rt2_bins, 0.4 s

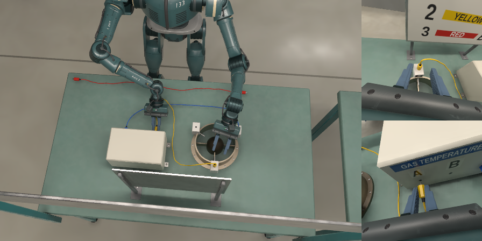R 597 -21 60, 72 1 -70, 0 -100 -1, 14. L 719 288 201, 78 -20 -60, -25 -97 0, 40. Base. Camera 1149 202 1691, -35 -6 -94, -10 99 -3

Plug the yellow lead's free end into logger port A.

0 137 128 128 128 128 128 254 128 128 128 128 128 128 161 128 128 128
